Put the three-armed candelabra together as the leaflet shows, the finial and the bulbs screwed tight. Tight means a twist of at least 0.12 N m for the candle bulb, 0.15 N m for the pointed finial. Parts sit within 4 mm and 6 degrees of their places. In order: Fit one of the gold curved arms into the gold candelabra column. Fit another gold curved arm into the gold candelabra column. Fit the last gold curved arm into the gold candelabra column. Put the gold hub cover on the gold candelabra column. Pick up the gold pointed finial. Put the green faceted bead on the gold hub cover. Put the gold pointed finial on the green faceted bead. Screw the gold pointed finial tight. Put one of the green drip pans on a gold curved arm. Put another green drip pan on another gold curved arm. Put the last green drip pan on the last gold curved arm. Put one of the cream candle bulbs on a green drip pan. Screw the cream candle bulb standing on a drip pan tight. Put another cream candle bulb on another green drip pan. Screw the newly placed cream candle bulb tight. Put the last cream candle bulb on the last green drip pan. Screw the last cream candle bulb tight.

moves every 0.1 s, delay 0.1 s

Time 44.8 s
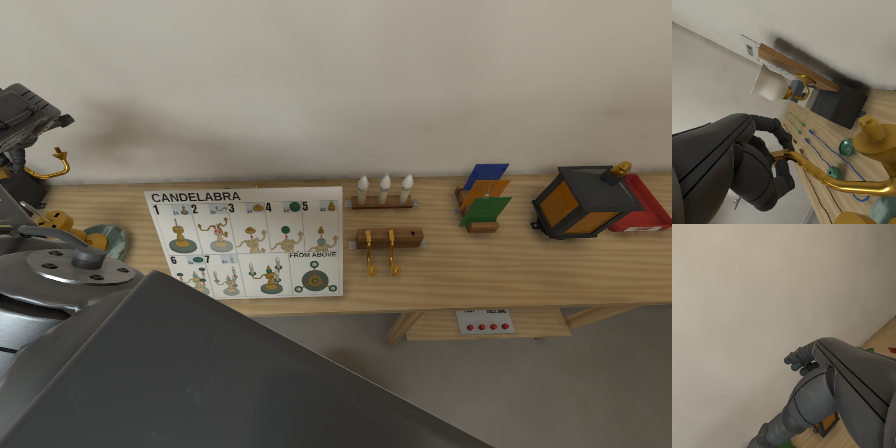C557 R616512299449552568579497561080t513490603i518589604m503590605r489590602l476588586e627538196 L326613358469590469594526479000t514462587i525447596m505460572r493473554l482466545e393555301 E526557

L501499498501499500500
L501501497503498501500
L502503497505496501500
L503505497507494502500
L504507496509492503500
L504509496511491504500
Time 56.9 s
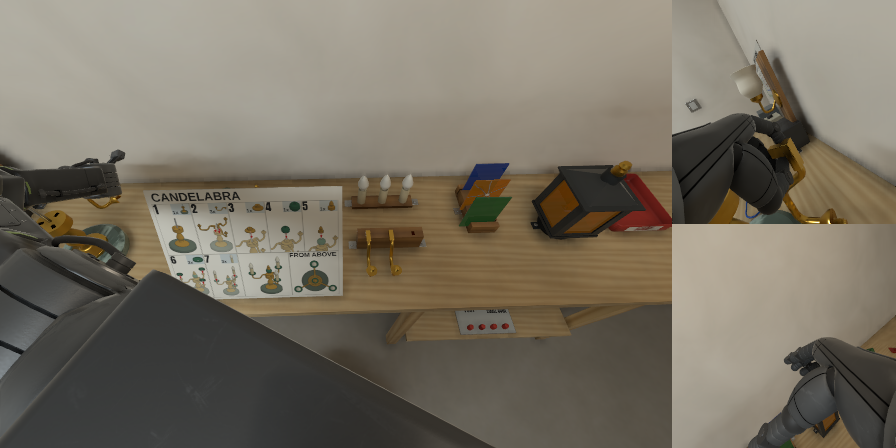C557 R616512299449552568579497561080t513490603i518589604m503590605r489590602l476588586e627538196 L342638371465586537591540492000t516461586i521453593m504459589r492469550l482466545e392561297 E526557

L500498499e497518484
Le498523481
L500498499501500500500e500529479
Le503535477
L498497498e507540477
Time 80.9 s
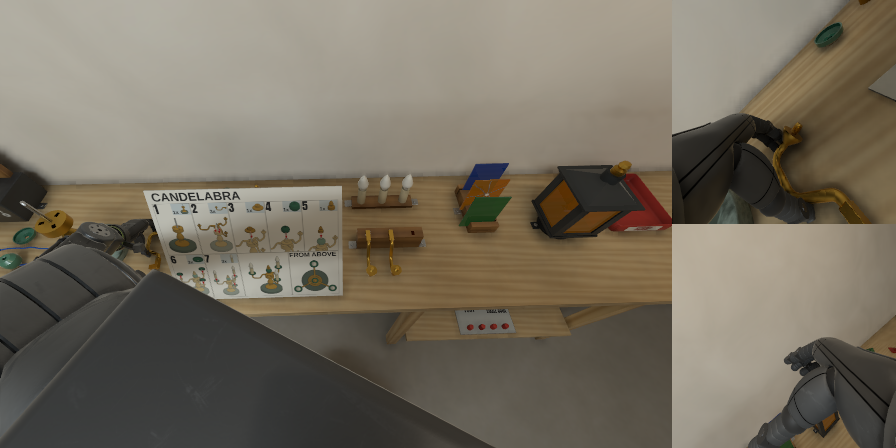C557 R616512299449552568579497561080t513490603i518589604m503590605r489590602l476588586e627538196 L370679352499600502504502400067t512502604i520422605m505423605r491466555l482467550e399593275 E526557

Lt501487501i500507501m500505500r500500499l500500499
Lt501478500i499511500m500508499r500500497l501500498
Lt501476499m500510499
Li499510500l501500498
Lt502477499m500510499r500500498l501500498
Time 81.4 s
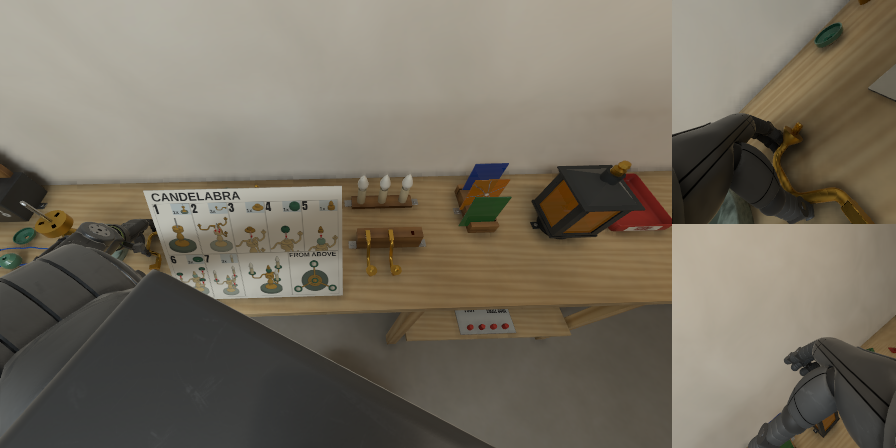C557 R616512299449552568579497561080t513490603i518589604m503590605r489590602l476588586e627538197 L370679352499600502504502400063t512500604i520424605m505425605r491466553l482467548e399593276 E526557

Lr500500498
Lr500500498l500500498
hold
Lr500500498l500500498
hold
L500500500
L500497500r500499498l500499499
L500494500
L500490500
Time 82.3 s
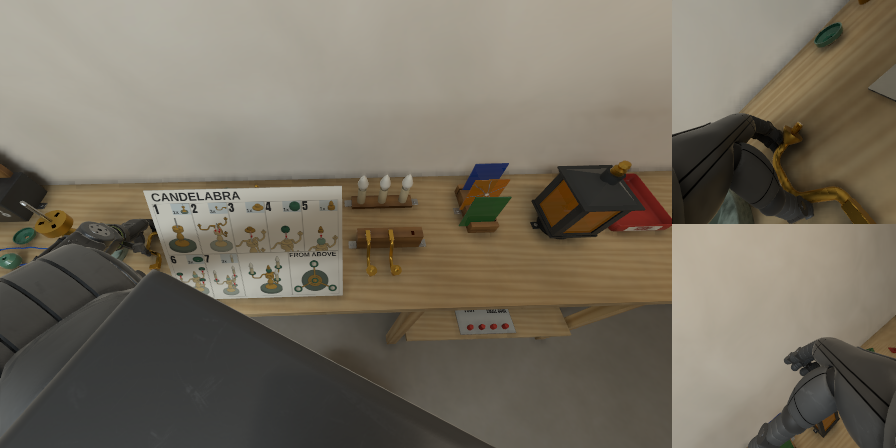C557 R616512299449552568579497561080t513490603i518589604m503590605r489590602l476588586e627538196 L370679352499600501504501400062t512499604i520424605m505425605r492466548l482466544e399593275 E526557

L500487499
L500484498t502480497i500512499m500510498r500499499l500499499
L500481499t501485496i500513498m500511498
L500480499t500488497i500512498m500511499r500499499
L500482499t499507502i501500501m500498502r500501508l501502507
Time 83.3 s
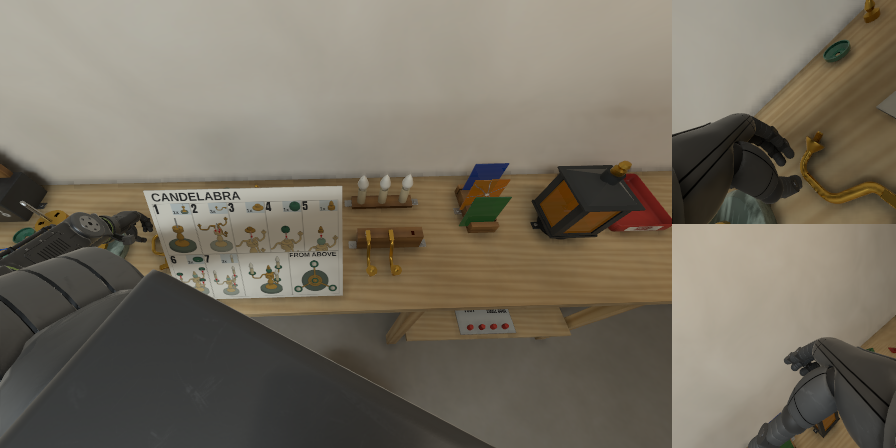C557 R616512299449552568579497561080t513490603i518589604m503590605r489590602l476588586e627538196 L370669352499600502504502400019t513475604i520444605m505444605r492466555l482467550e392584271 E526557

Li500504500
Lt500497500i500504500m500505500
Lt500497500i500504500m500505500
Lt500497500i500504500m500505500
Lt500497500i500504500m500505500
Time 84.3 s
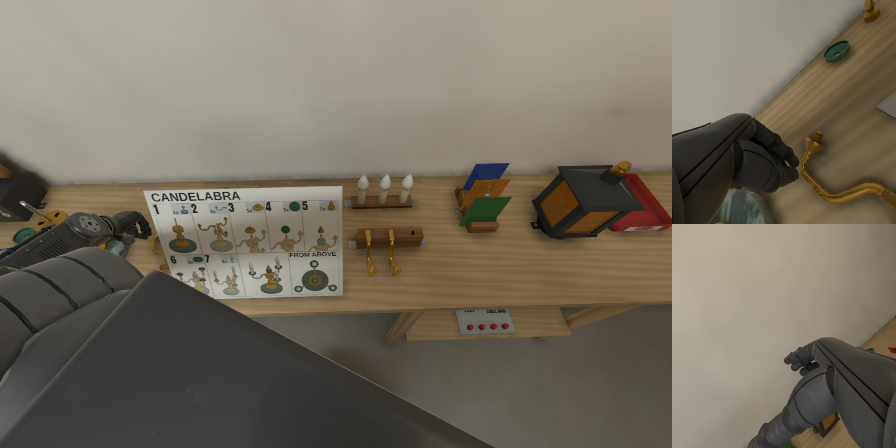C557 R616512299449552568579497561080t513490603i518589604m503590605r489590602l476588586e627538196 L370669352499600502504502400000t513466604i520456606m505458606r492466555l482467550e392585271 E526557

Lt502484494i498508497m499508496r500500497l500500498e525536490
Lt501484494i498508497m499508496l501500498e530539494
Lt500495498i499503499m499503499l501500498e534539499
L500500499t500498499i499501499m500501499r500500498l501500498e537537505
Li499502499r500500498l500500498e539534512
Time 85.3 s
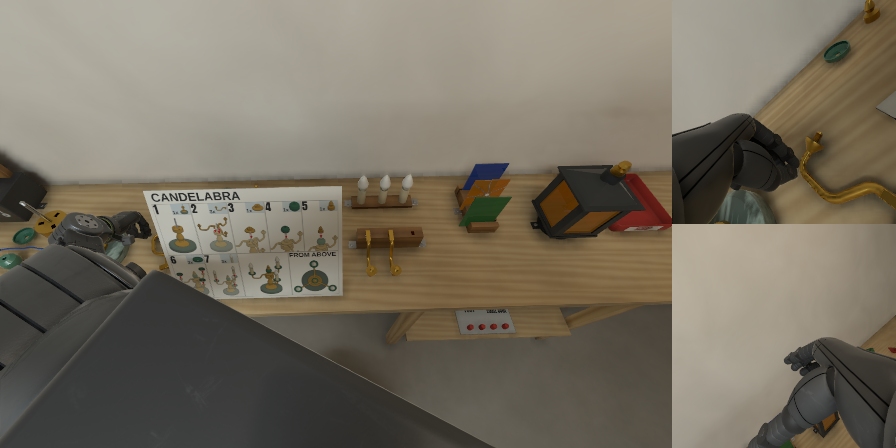C557 R616512299449552568579497561080t513490603i518589604m503590605r489590602l476588586e627538196 L370669352500600502504502400000t513464604i520458605m505459605r492465550l482467546e413608272 E526557

hold
Lr500500501
Lt500501500i500498500m500498500l500500501
Lt500509501i500491501m501489501r500501502l500501502
Lt500516500i500485500m500482501r500502503l500501503
Lt500515500i500485500m500485500l500501503
Lr500500502
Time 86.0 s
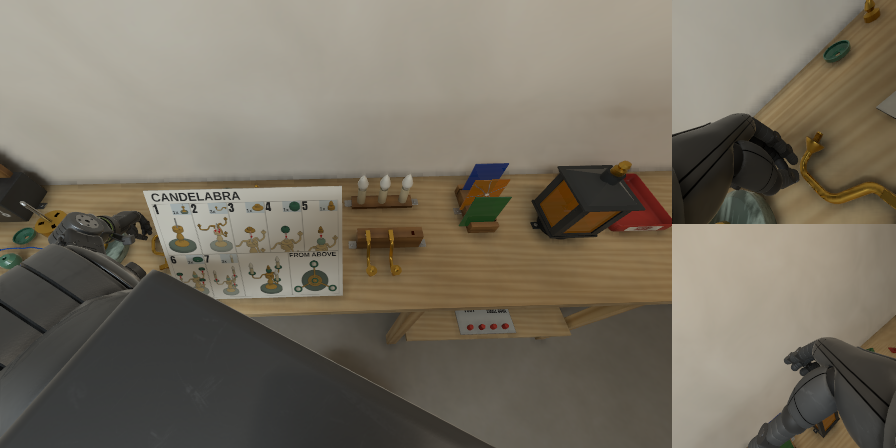C557 R616512299449552568579497561080t513490603i518589604m503590605r489590602l476588586e627538196 L370669352499600502504502400009t513471605i520450606m505449606r492466552l482467548e413608272 E526557

hold
Lr500499501
Lr500500501
L500500500500499499500
L500500501500497499500
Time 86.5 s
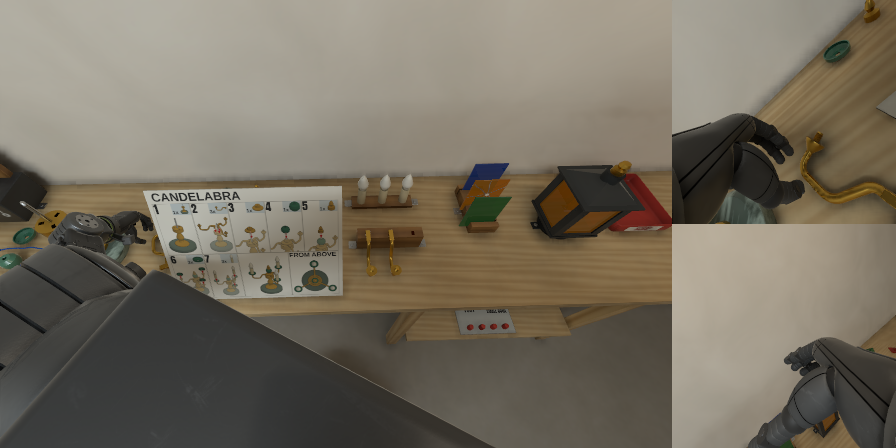C557 R616512299449552568579497561080t513490603i518589604m503590605r489590602l476588586e627538196 L370669352499600502504502400028t513481604i520440605m505441605r492466555l482468550e413608272 E526557

L500501503500495497500
L501501504501493496500
L501501505501491495500
L501502506501490494500
L501502507501489494500
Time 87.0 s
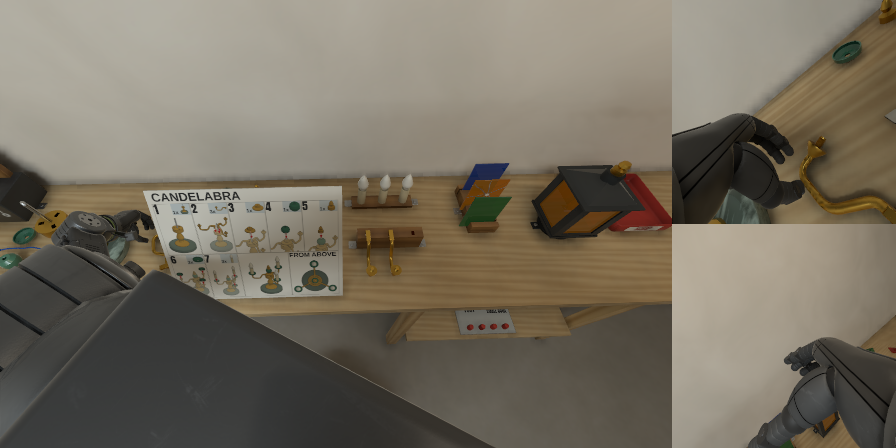C557 R616512299449552568579497561080t513490603i518589604m503590605r489590602l476588586e627538196 L370670354504600503512502401028t513481604i520440605m505441605r492467555l482468550e414608274 E526557

L501502507500489494500
L501502506500489494500
L502502506500491494500
L501504504501492496500
L501505503501494497500
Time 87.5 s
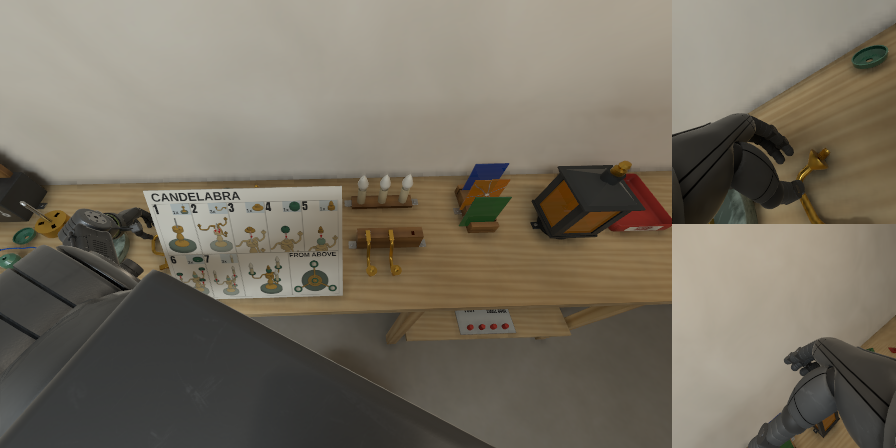C557 R616512299449552568579497561080t513490603i518589604m503590605r489590602l476588586e627538196 L371671356511599504526501403028t513481604i520440605m505441605r492467555l482468550e415608277 E526557

L501508502
L501510501
L502511500
L502511500
L502511499
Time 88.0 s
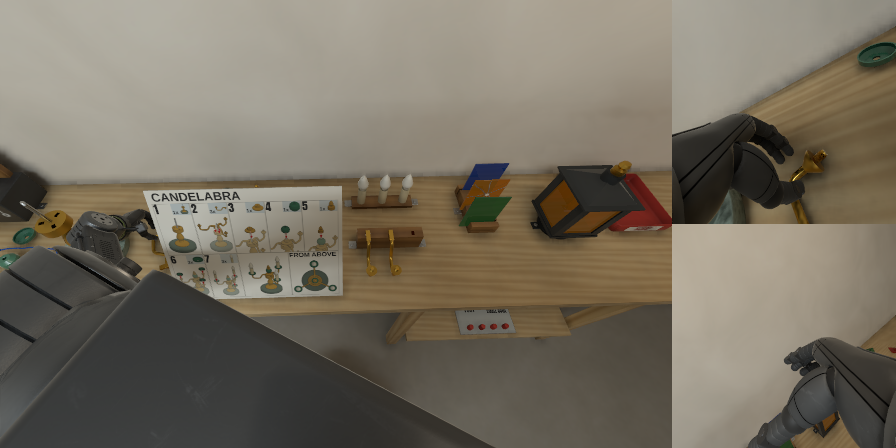C557 R616512299449552568579497561080t513490603i518589604m503590605r489590602l476588586e627538196 L372675358514599505531501405028t513481604i520440605m505441605r492467555l482468550e416608279 E526557

L501510499
L501508499
hold
hold
hold
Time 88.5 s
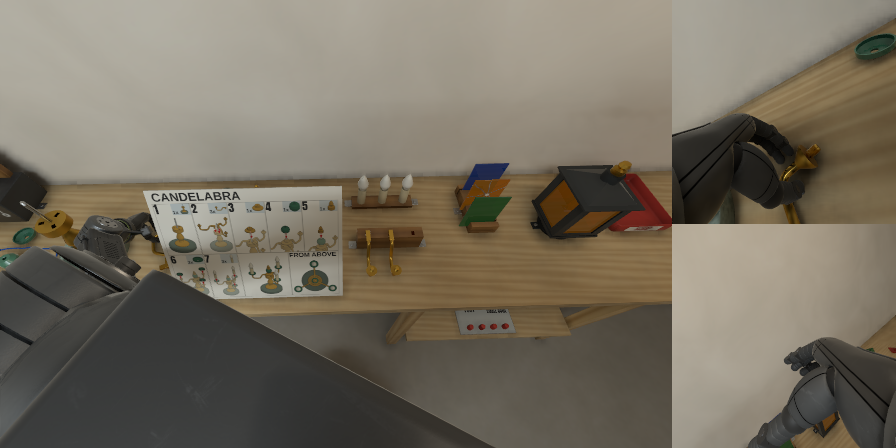C557 R616512299449552568579497561080t513490603i518589604m503590605r489590602l476588586e627538196 L372678358514599505531501405028t513481604i520440605m505441605r492467555l482468550e417608281 E526557

hold
Lt500496500i500505500m500504500
hold
Lt500496500i500505500m500504500
Lt500497500i499505500m500504500
Lt499497500i500505500m500504500
Lt499497500i500505500m500504500
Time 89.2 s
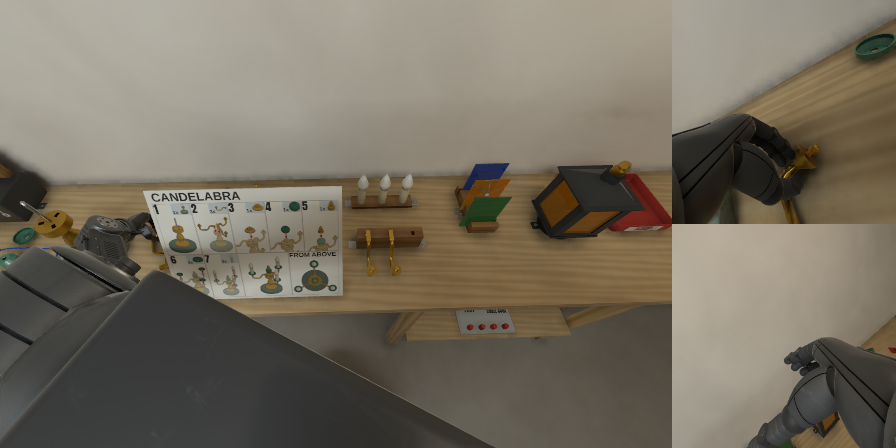C557 R616512299449552568579497561080t513490603i518589604m503590605r489590602l476588586e627538196 L372678358514599505531501405019t513477604i520446605m505445605r492467555l482468550e417608282 E526557

Lt500497500i500505500m500505500
Lt500497500i500505500m500504500
Lt500496500i500506500m500505500
Lm500505500
Lt500501500i499501499m500505500
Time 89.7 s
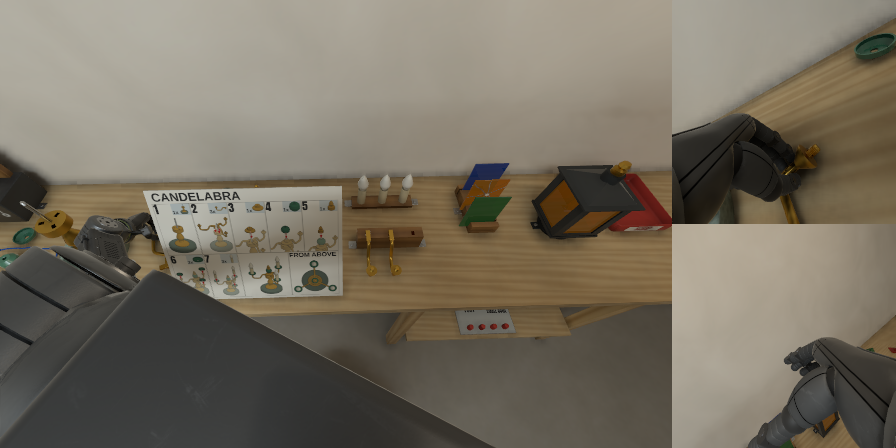C557 R616512299449552568579497561080t513490603i518589604m503590605r489590602l476588586e627538196 L372678358514599505531501405008t513473604i521453606m505452605r492467555l482468550e417608282 E526557

Lt500496499i499504498m500501499
Lt501485495i498508497m500504497r500499499l500499499
Lt503476491i497512496m499508495r500500497l501500498
Lt503474489i497513495m499510494
Li497514494m499511494r500500498l501500498
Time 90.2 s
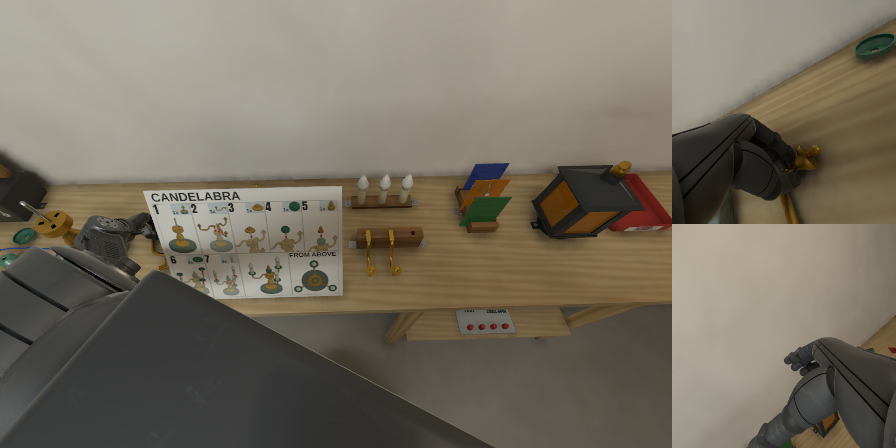C557 R616512299449552568579497561080t513490603i518589604m503590605r489590602l476588586e627538196 L372678358514599505531501405005t513472604i520454606m505454605r492466555l482467549e417608282 E526557

Lr500500498l501500498
Lr500500498
Lr500500498l500500498
hold
Lr500500498l500500498
L499497499501500501500
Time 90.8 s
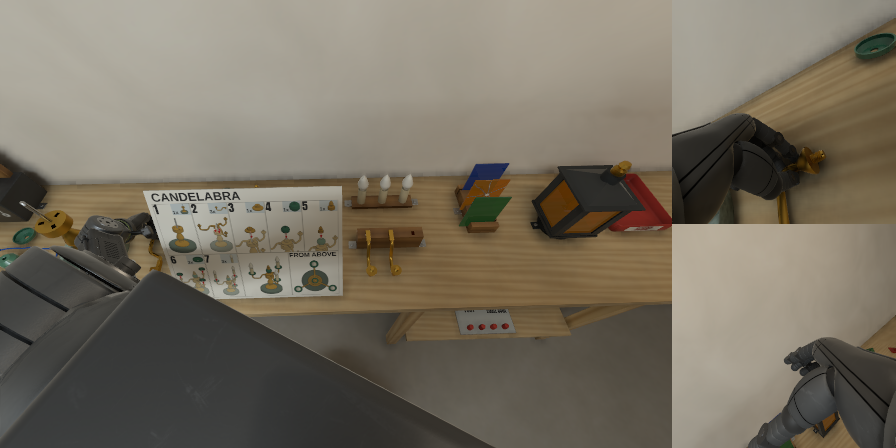C557 R616512299449552568579497561080t513490603i518589604m503590605r489590602l476588586e627538196 L372678358514599505531501405003t512471604i524457605m503454605r492467550l483467545e417608282 E526557

L499496498502500502500
L498494497505500504500i492513494r499499499l500499499
L498492496507500506500
L497489496509500508500
L497488495510500510500
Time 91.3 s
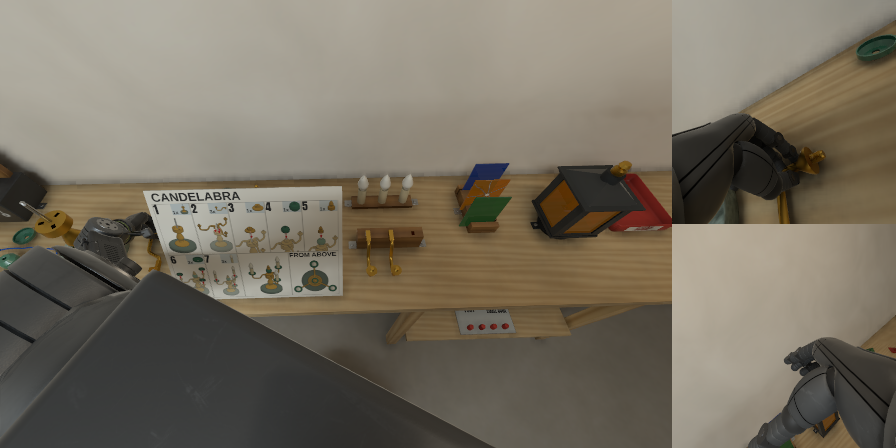C557 R616512299449552568579497561080t513490603i518589604m503590605r489590602l476588586e627538196 L372677357510599509531506405003t512471604i524457605m503454605r492466548l482466544e418609278 E526557

L496487495510500511500t504476489m501512494r500499499l500499499
L496487494511500511500
L496487493512500510500
L496486492513501509500t504476489i492514493m497511494r500499499
L496486491514502507500
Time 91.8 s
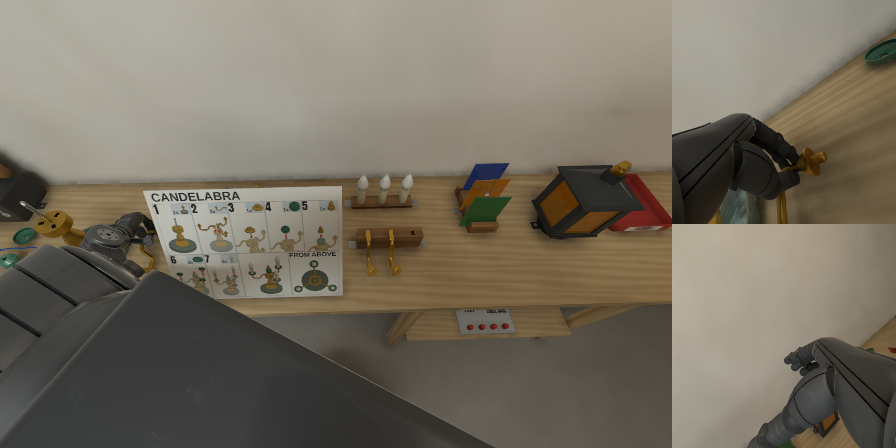C557 R616512299449552568579497561080t513490603i518589604m503590605r489590602l476588586e627538196 L370672356496597523528523407003t513471604i524457605m508454605r492465547l482465543e422613270 E526557

L496486491515503505500
L496486490515503504500t505476489i494514493m500513493
L496486490515503504500
L496486489515503504500
L496486489515504504500t502482492i498511496m498506497
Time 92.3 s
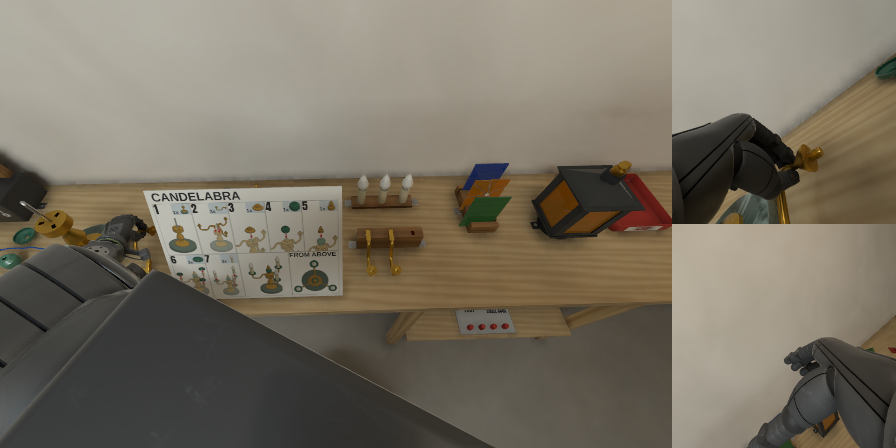C557 R616512299449552568579497561080t513490603i518589604m503590605r489590602l476588586e627538196 L368667354490591540523541412002t513470604i520457605m506454605r492464547l482465543e424615263 E526557

L496486488516504503500
L497487487516504503500i498512495m498506497
L498487486516504503500t502481492i497513494m499507497
L498488486516504503500t503481491
L498487487515504503500
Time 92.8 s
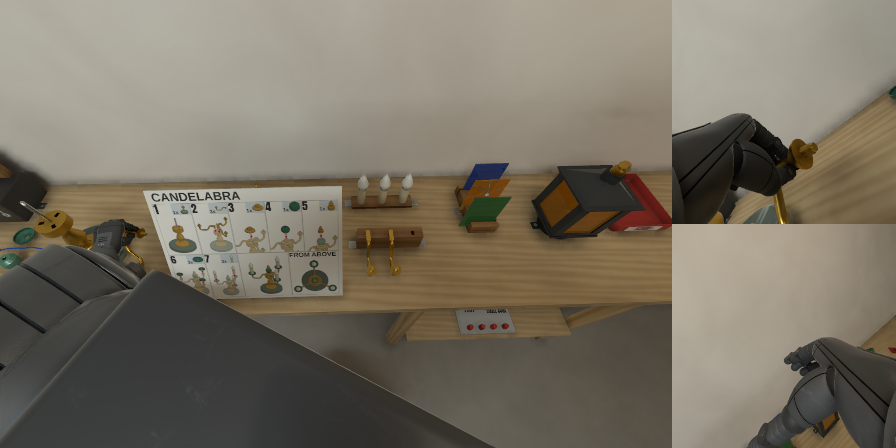C557 R616512299449552568579497561080t513490603i518589604m503590605r489590602l476588586e627538196 L367660349488579561516562423000t513463602i521460605m503462602r492464547l482465543e428617261 E526557

L499487487514503502500i495512494
L501485489512502499500
L503484491510502497500t504483492i495513494
L503484493507501496500m501505497
L503486494505501496500t505483492i496514493
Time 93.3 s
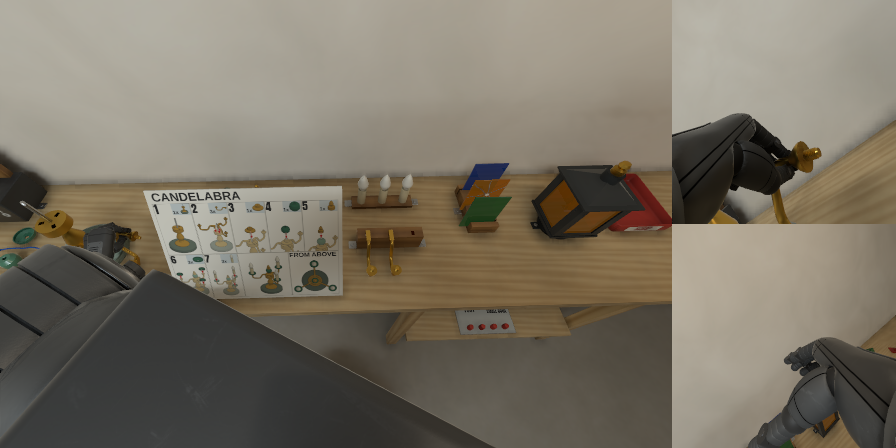C557 R616512299449552568579497561080t513490603i518589604m503590605r489590602l476588586e627538196 L367655345490566575512575435000t512461602i519459605m503463602r492464547l482465543e430618261 E526557

L502490496
hold
Li495515493
hold
hold
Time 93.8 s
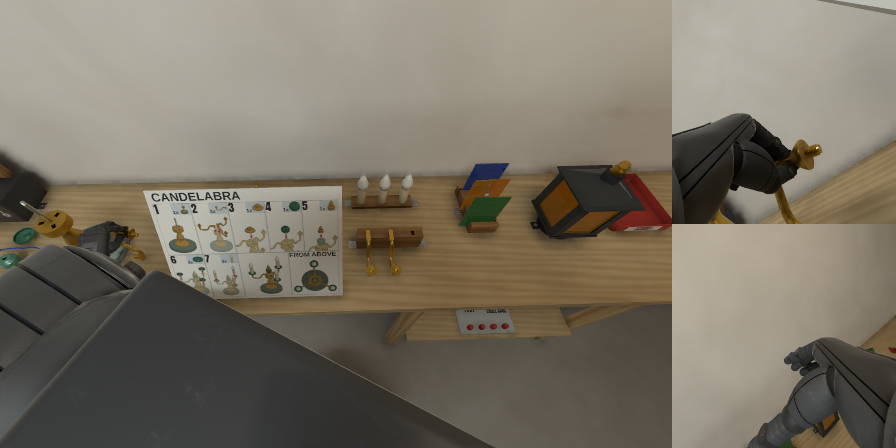C557 R616512299449552568579497561080t513490603i518589604m503590605r489590602l476588586e627538197 L368651344492563577514578438000t514462602i520459605m505463602r492464547l482465543e431619260 E526557

L499496500499501500500t503481491
L498491500498501500500
L498485501495501501500
L497480501493502501500
L496475502491503502500
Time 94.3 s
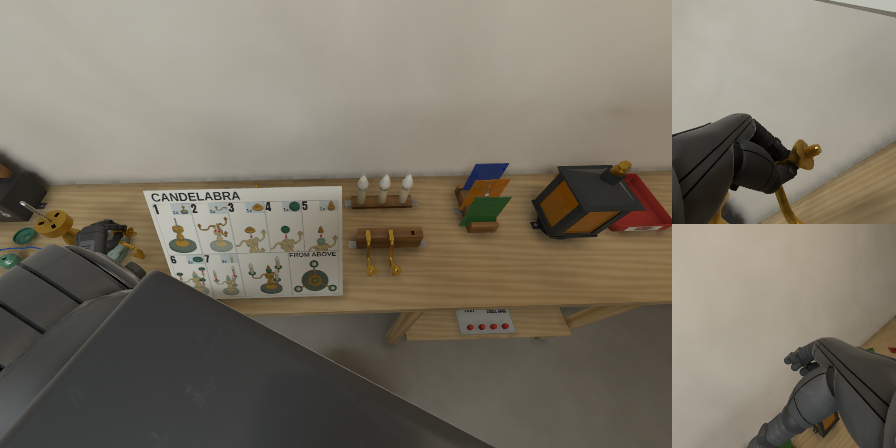C557 R616512299449552568579497561080t513490603i518589604m503590605r489590602l476588586e627538196 L368649344493564577514577437000t514462603i520459605m505463602r492464547l482465543e431618258 E526557

L495471502489504502500i494516492
L495468503488504502500t504481490
L496466503488504502500
L496466503488503502500m499505497
L496466503488503503500
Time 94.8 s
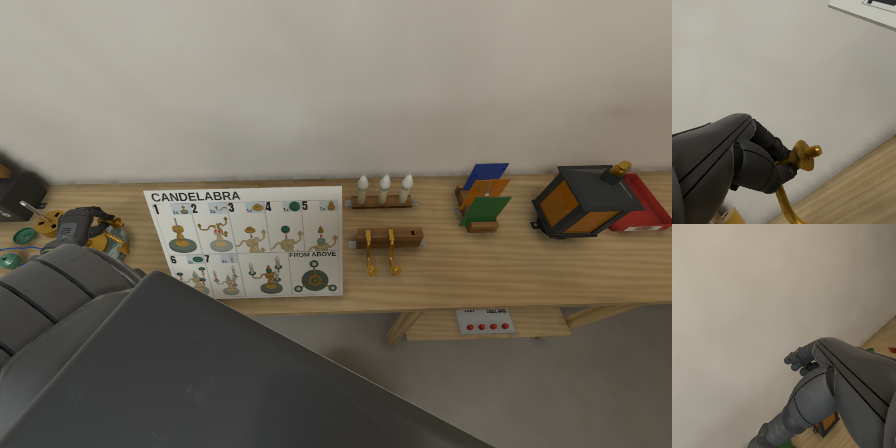C557 R616512299449552568579497561080t513490603i518589604m503590605r489590602l476588586e627538197 L366638345495575566508566425000t514462602i521460605m505463602r492464547l482465543e423614251 E526557

L496467504488504503500i493516492
L495468504488504503500m500505497
L494470504488504503500t506482491
L492472504488505503500
L490476504488505503500
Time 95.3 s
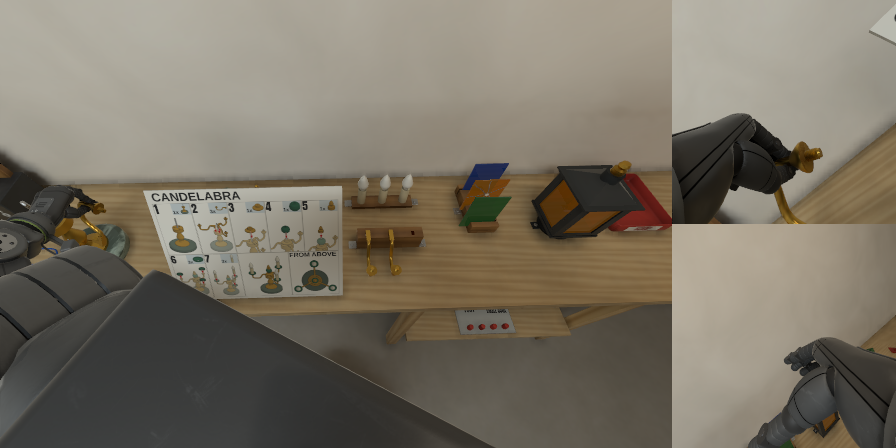C557 R616512299449552568579497561080t513490603i518589604m503590605r489590602l476588586e627538197 L364627347494584554503554416000t513462602i521460605m504464602r492464547l482465543e410605246 E526557

L487479505488506504500
L485483505488506504500
L484485505488506504500
L483486505489506505500
L484487504489506505500
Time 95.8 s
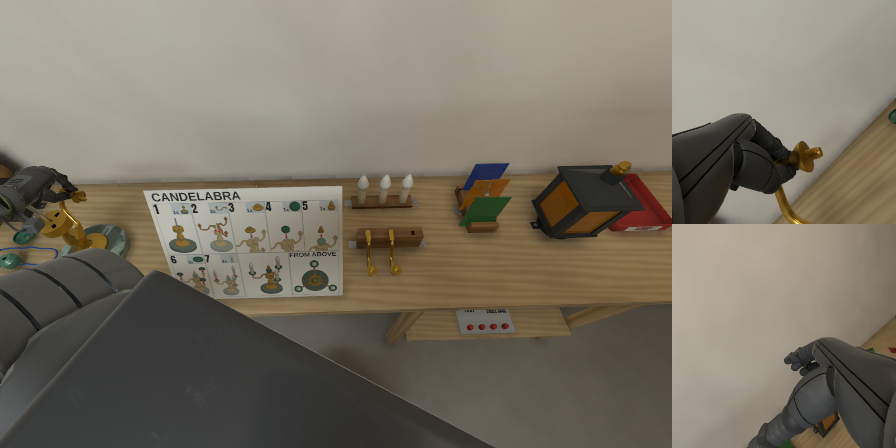C557 R616512299449552568579497561080t513490603i518589604m503590605r489590602l476588586e627538196 L359618348494592538493537407000t513462602i520460605m505464602r492464547l482465543e399595250 E526557

L485488504491505504500t507481490i493516491
L487490503492505504500
L490492502493504503500
L493494501
L496495501497501502500i493516491
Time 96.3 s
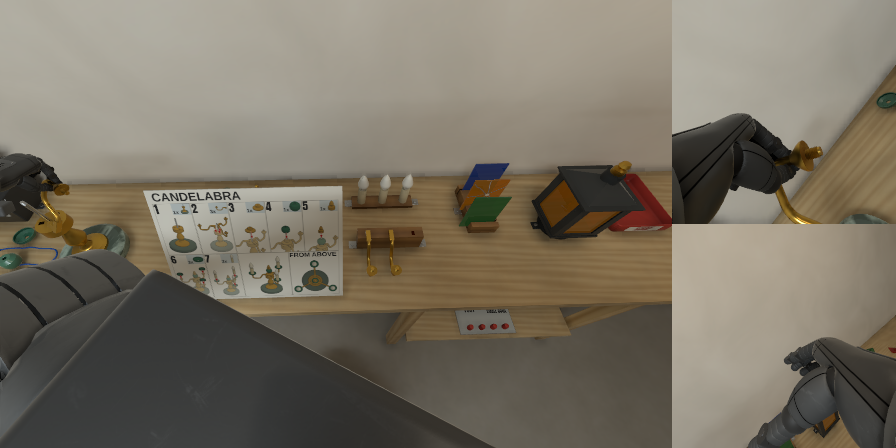C557 R616512299449552568579497561080t513490603i518589604m503590605r489590602l476588586e627538196 L353614350491596526484525404000t513462602i520461604m505464602r492464547l482465543e392586256 E526557

hold
Lt508481491
hold
hold
Lt508481490
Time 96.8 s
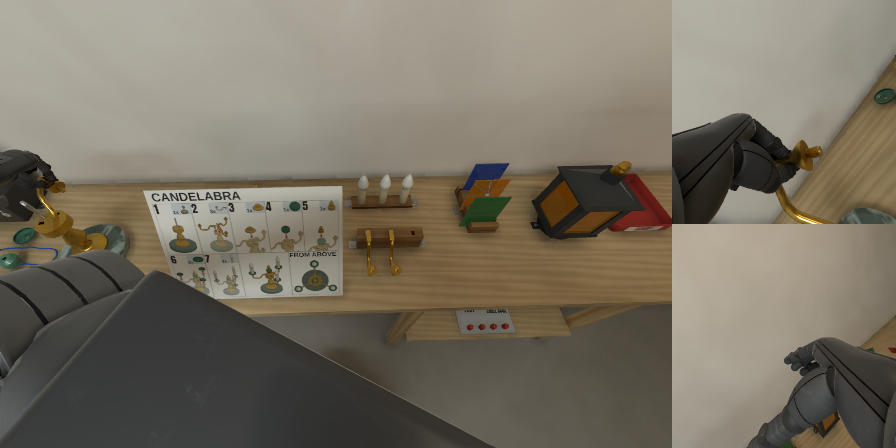C557 R616512299449552568579497561080t513490603i518589604m503590605r489590602l476588586e627538196 L352613350490597524482522404000t513462602i520461605m505464602r492464547l482465543e391585257 E526557

Li493517491
L500499498
Li493518490
hold
Lt509481490
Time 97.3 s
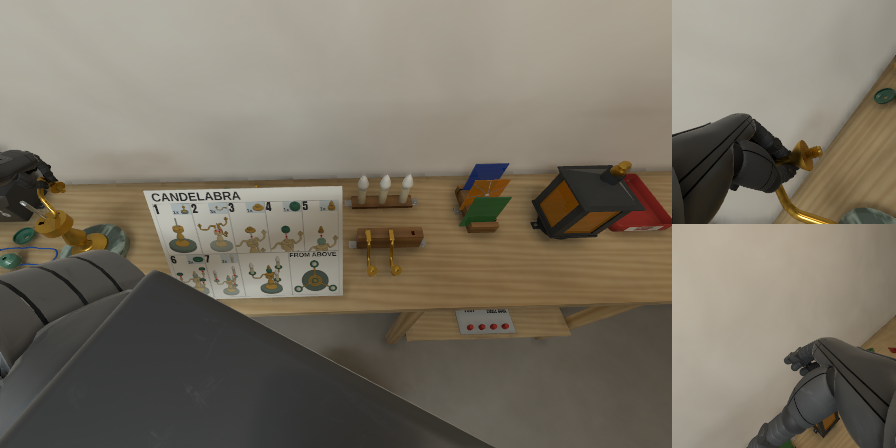C557 R616512299449552568579497561080t513490603i518589604m503590605r489590602l476588586e627538196 L352613350490597524482522404000t513462602i520460605m505464602r492464547l482465543e391585257 E526557

hold
hold
R500500499
R498499501501500503500
R493498504502499508500
R487497508503498515500
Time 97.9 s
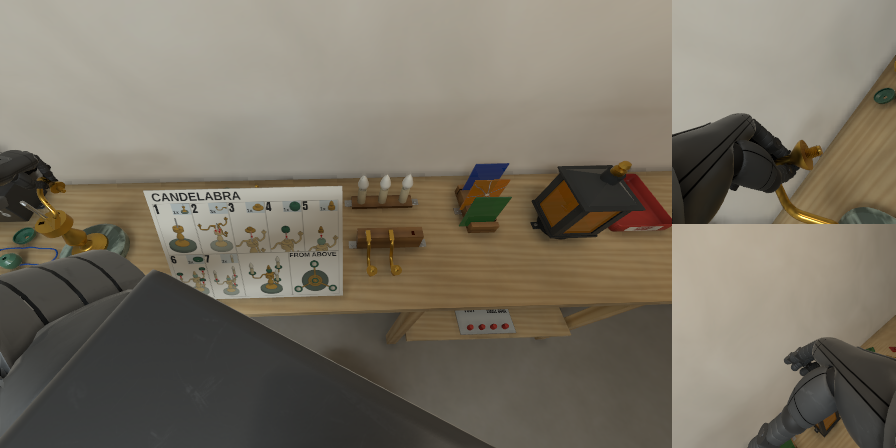C557 R615512300448551568579498561080t513490603i518589604m503590605r489590602l476588586e627538197 L352613350490597524482522404000t513462602i520460605m505464602r492464547l482465543e391585257 E526557

R481496512504497522500 L501499499
R475495516505497531500
R470494519505496539500
R466492521504495548500e504505518
R464491521502494556500e504508520
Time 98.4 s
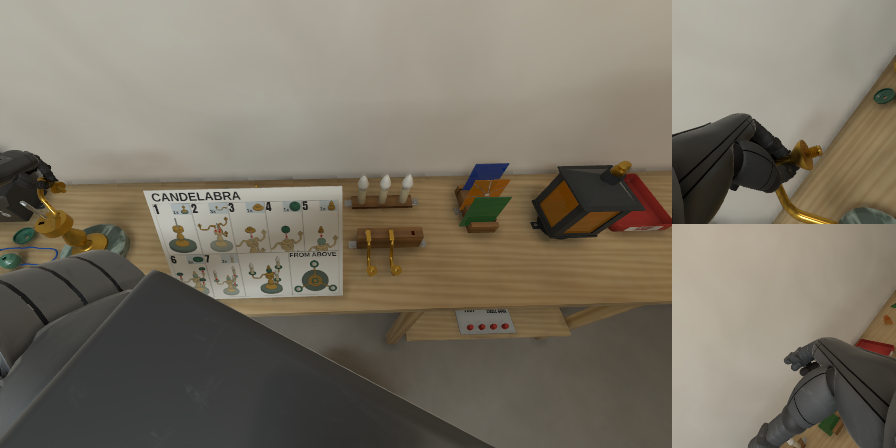C557 R606509306431524568572524565080t513490603i518589604m503590605r489590602l476588586e628538200 L352613350490597524483522404000t513462602i520460605m505464602r492464547l482465543e391585257 E526557

R465490521499494565500e504511522 Le498497499
R467489521495492573500e504513523
R471489521491491581500e504516524
R477491520486489587500e504519524 Lt510481490
R484495520481486593500e501525525
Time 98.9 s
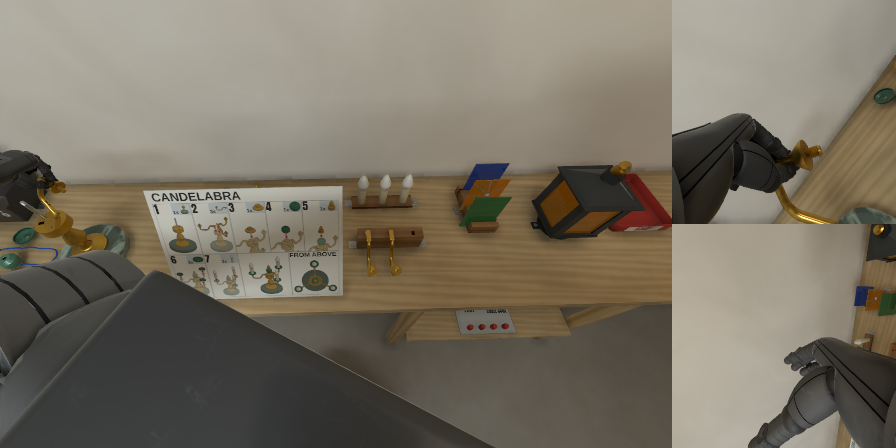C557 R592502315434457562515574566080t513490603i518589604m503590605r489590602l476588586e630542208 L352613350490597524482522404000t513462602i520460605m505464602r492464547l482465543e391584257 E526557

R492500520477484599500e500529525
R501507520473481603500e498533524 Li493519489
R508515520471478607500e497536519
R515523519470475610500e494540518 Lt511481489
R520532519470474612500e492543515
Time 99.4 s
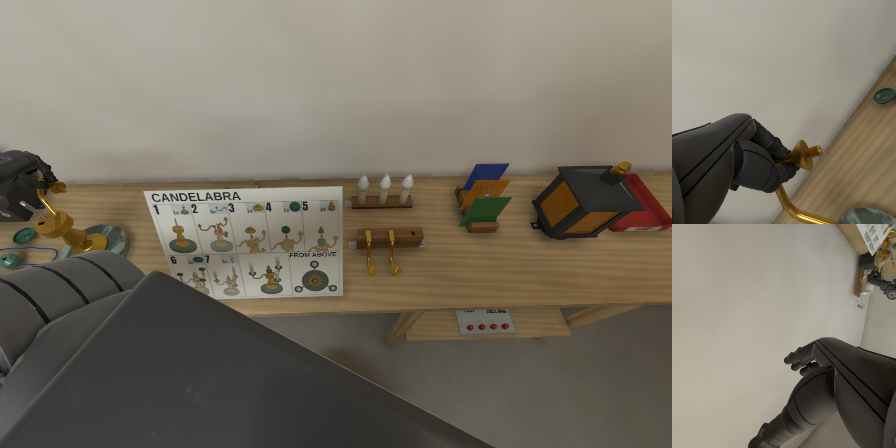C557 R592503324505437577410531532080t513490603i518589604m503590605r489590602l476588586e630554218 L352613350490597524482522404000t514462602i520460605m505464602r492464547l482465543e391584256 E526557

R524540518472473613500e489546512
R526548516475474613500e487547508 Lt511481490
R528554513479476613500e485548503
R530559509483479611500e482547500
R531564505487483608500e480546497
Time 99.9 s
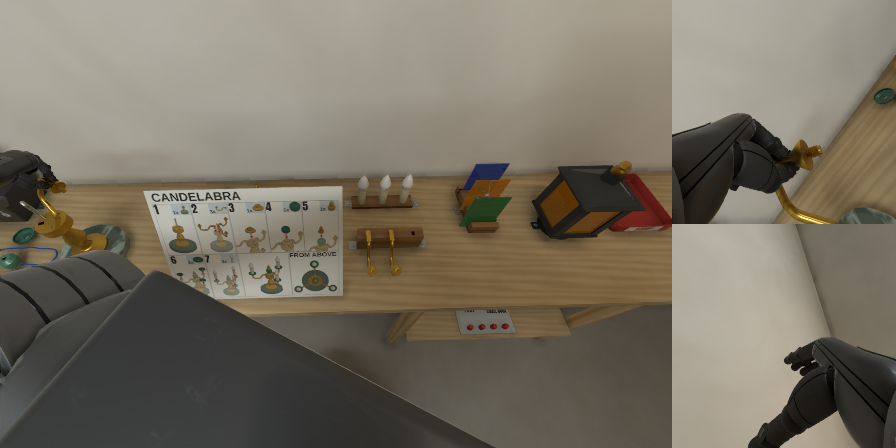C557 R601521332523501597447416513080t513490603i518589604m503590605r490590602l476588586e626571222 L352613350490597524482522404000t514462602i520460605m505464602r492464547l482465543e391584256 E526557

R531569501490489604500e479543493
R530572498493494599500e478540491
R527573494495500593500e478537489
R524573490496504586500e478533488
R521570486497508577500e479529487
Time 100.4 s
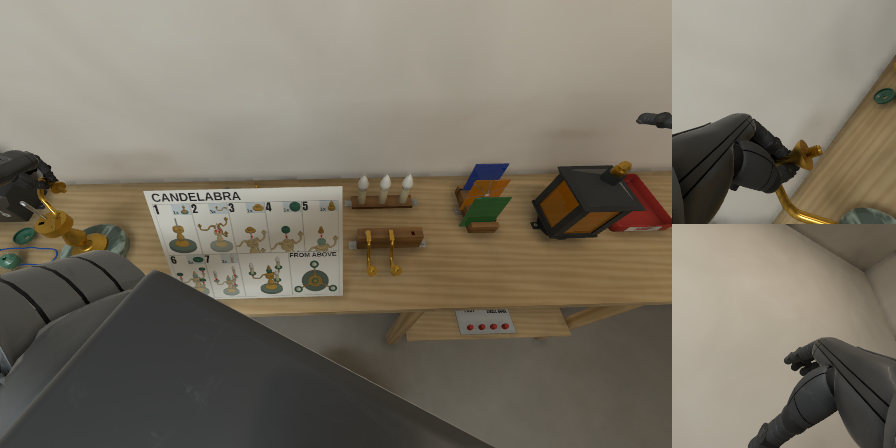C557 R612551333480519596580446528080t513490603i518589604m503590605r490590602l476588586e618588219 L352613350490597524482522404000t514462602i520460605m505464602r492464547l482465543e391584256 E526557

R517566484497511568500e481525487
R514561483497512559500e483521488
R510553483497512549500e485517489
R507544484498511540500e487513491
R505534487498510530500e490510493
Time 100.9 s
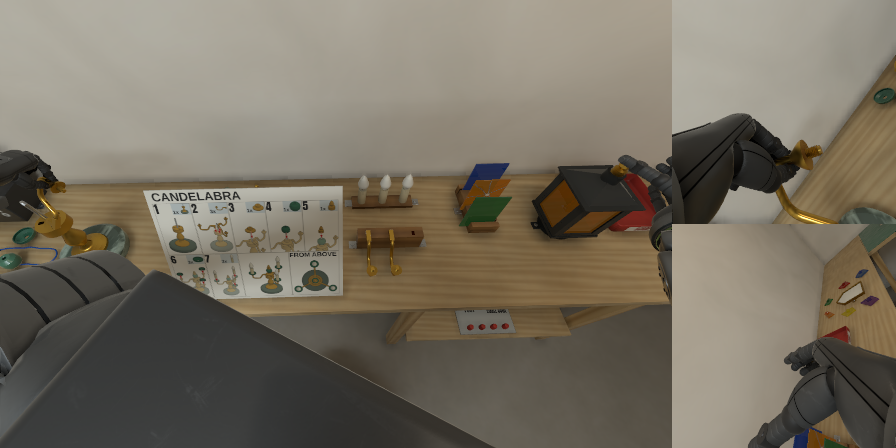C557 R618576328482505598594529515080t513490603i518589604m503590605r490590602l476588586e610598214 L352613350490597524482522404000t514462602i520460605m505464602r492464547l482465543e391584257 E526557

R503523490498507520500
R502513494499504511500
R501506496499502505500
hold
hold
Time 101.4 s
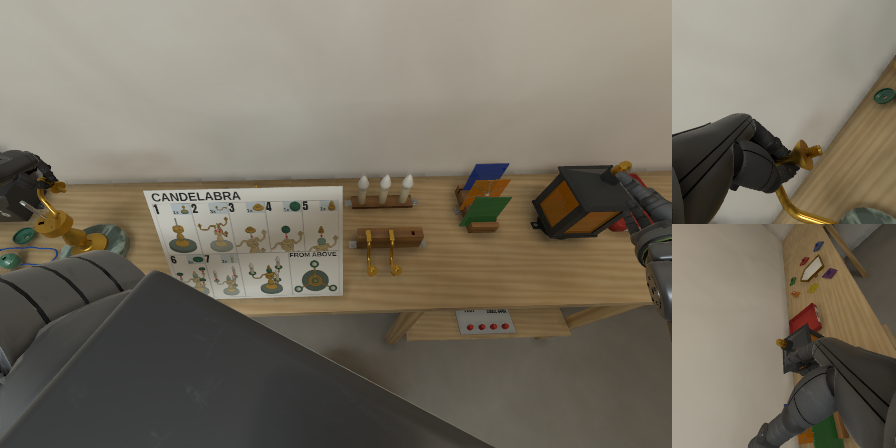C557 R620584325489503599586551508080t513490603i518589604m503590605r490590602l476588586e607601211 L352613350490597524482522404000t514462602i520460605m505464602r492464547l482465543e391584257 E526557

hold
hold
hold
R501499498
R502499497 Li493518490
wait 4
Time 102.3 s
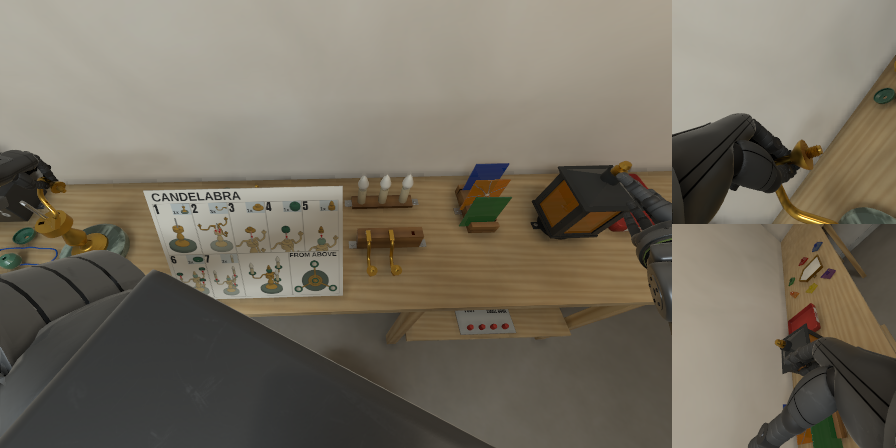C557 R620584324489504599586551507080t513490603i518589604m503590605r490590602l476588586e607601211 L352613350490597524482522404000t514462602i520460605m505464602r492464547l482465543e391584257 E526557

L501498499
L503498500 B500501502
L506498502500501500500 B500502503
L509499504 B499502505
L511499506500502500500 B499503506
L514499507500502500500 B499504508
L517499509500503500500 B499505510
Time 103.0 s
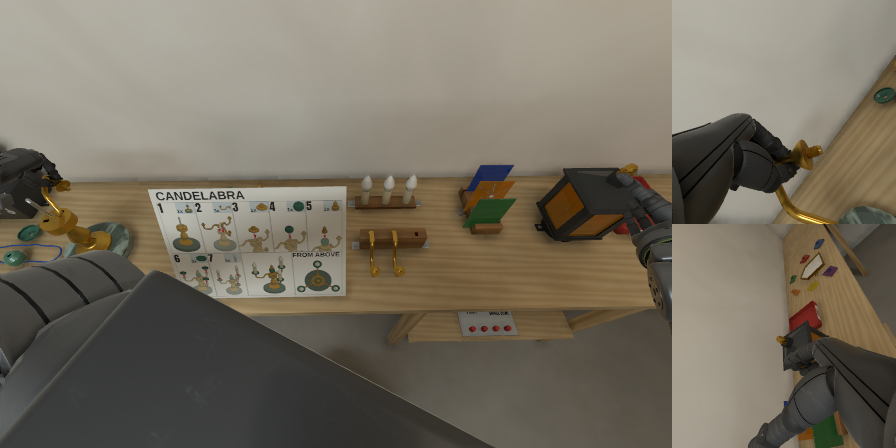C557 R620584324489504599586551507080t513490603i518589604m503590605r490590602l476588586e607601211 L355613351490597524481522404000t514462602i520460605m505464602r492464547l482465543e391584257 E526557

L520499511500503500500 B498505512
L523499512500503499500 B498506513
L526498513500504499500 B498507514
L529498514500504500500 B498508515
L531498516500505500500 B498508516
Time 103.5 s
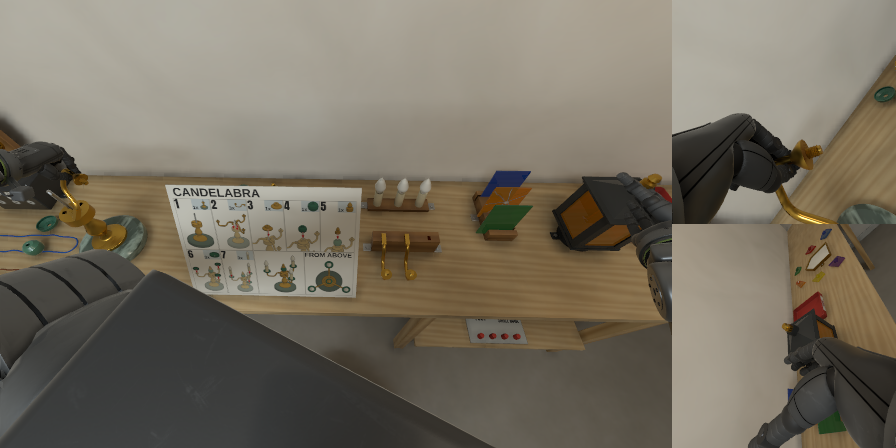C557 R620584324490504599586551507080t513490603i518589604m503590605r490590602l476588586e607601212 L361613356491597524478522405000t514462602i520460605m505464602r492464547l482465543e391585258 E526557

L534499517500505500500 B498509518
L537498518500505500500 B498509519
L539499518500505500500 B498510520
L542498518500506499500 B497510521
L543498518500506499500 B497511522
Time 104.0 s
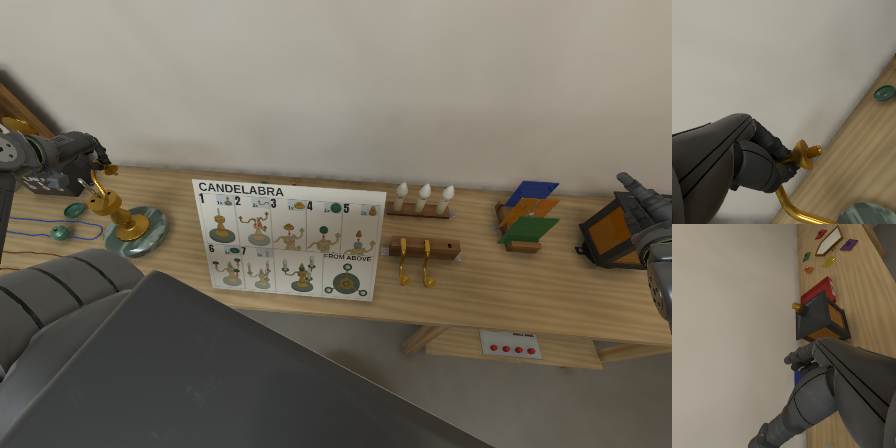C557 R620584324490504599586551507080t513490603i518589604m503590605r490590602l476588586e607601212 L375613363492597524472521406000t514462602i520460605m505464602r492464547l482465543e391585261 E526557

L545498518500506499500i492519489e499497513 B497511523
R500499498 L547498518501506500500e499496515 B497511523
L549499518501507500500 B497511524
L550498517500507500500 B497512524
L551498517500507500500 B497512525
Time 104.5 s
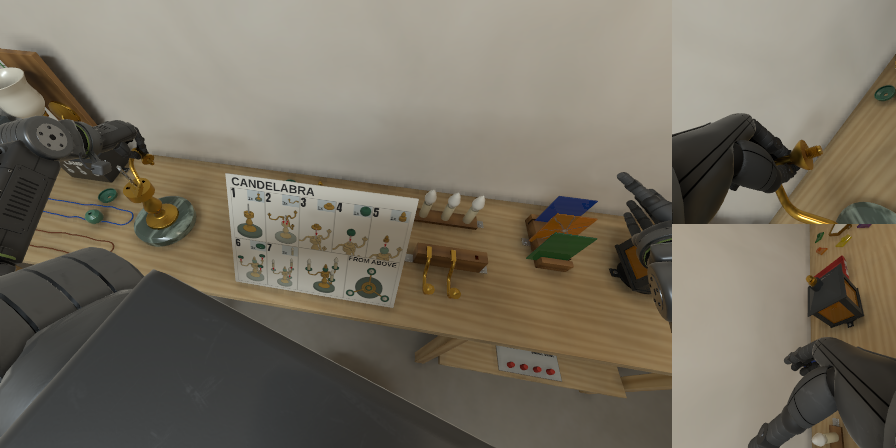C557 R620584324490504599586551507080t513490603i518589604m503590605r490590602l476588586e607601211 L394613372494597525464521409000t514462602i521461605m505464602r492464547l482465543e392584267 E526557

L551498516500507500500 B497512525
L552499515501507499500 B497512525
L553498514501507499500 B496513525
L554498513500507499500 B496513525
L553498512500507499500 B497512525
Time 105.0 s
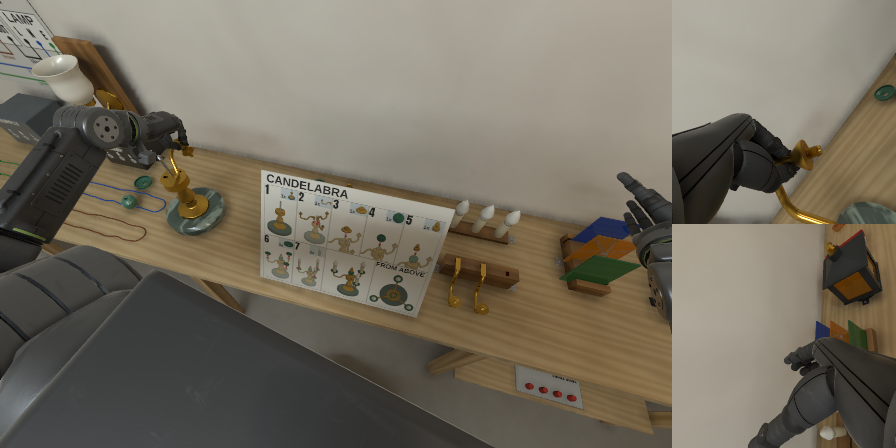C557 R620584324490504599586551507080t513490603i518589604m503590605r490590602l476588586e607601211 L415613379497597525455521413000t514462602i521461605m505464602r492464547l482465543e392583276 E526557

L552498511500507500500 B497511524
L553498510500506500500e506491527 B497512524
L552498508500506500500e507492527 B497512523
L549498507501506499500 B497511523
L547498506501506499500 B497510522
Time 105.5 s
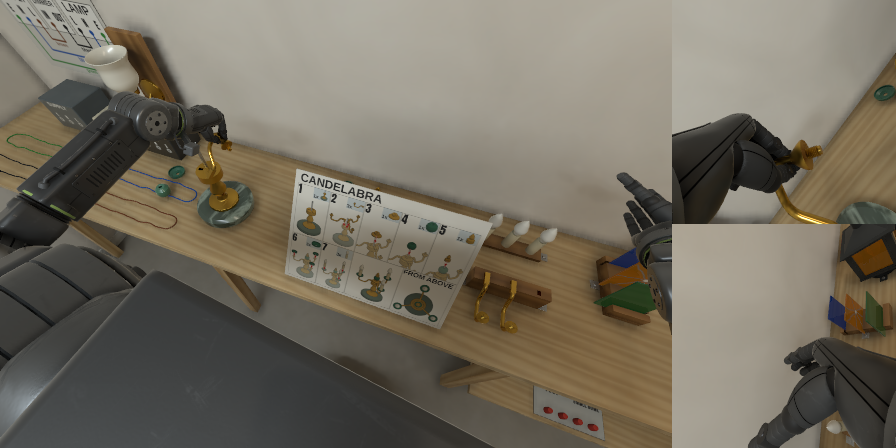C557 R620584324490504599586551507080t513490603i518589604m503590605r490590602l476588586e607601211 L436613385499597525448521417000t514462602i521461605m505464602r492464547l482465543e394580287 E526557

L547498505501506499500 B497510521
L546498505500506500500 B497510520
L544498504500506500500 B498510520
L541498503500505500500 B498509519
L539498503500505499500 B498508517
